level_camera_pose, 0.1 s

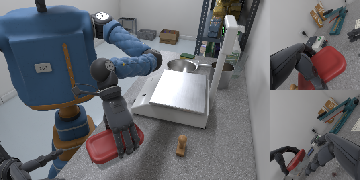R -214 471 318, 93 0 37, 37 0 -93, 95, tips 17 -9 123, 29 102 125, 6 103 125, -18 103 121. L -53 440 379, 5 100 -7, -47 9 88, 94, tips 20 25 116, 27 -85 126, 6 -85 126, -16 -84 122. Camera 591, -1 55 83, 100 1 0
R446618330593500537537500407095t500500500i500500500m500500500r500500500 L487610345505600493453509588094t500500500i500500500m500500500r500500500

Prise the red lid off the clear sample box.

Rt500499500i500501500 L484609341504600491460509591079t496497501i499510500m500508499r501511499
